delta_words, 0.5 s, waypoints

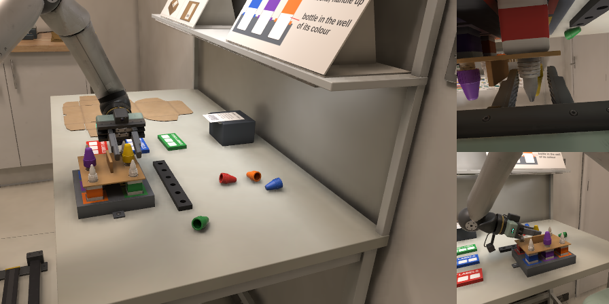R -213 369 840, 36 34 -87, 92 0 38, 37. Base. Camera 465, 2 39 92, 100 -5 0

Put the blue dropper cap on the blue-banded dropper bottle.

R right 37 up 39 near 18 tipaway 12 cw 1 tipright 7
